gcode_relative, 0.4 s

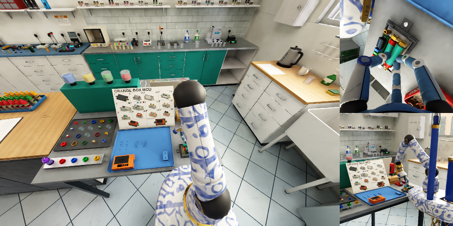R 373 -8 43, -47 -8 -88, 88 -3 -47, 8, tips 0 -22 147, 6 4 146, -6 4 146. Base. Camera 19 144 718, 68 -6 -73, -9 -100 0

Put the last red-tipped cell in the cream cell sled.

G91 G1 X0.5 Y-0.4 Z-9.6 A4.3 B0.1 C0.1 S0.1
